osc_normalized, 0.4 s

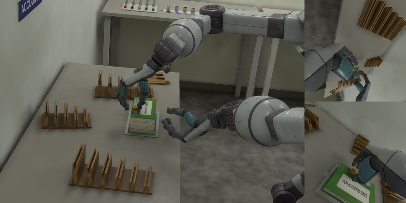R 797 -22 94, -1 0 -100, 100 10 -1, 28, tips 17 32 153, 34 81 155, 9 82 154. L 656 165 149, 80 -59 12, -18 -5 98, 22, tips 21 -37 153, 30 -80 155, 6 -79 155. Base. Camera 709 1672 907, 1 -91 -42, -100 -5 8

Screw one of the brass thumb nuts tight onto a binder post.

[-0.049, 0.060, 0.001, -0.007, 0.001, 0.373, 0.57, 0.010, 0.004, -0.004, 0.000, 0.000, 0.000, 0.000, 0.000, 0.000, 0.000, 0.000, 0.000, 0.000, 0.000, 0.000, 0.62, 0.000, 0.000, 0.000, 0.000, 0.000, 0.000, 0.000, 0.000, 0.000, -0.001, -0.001, 0.001]
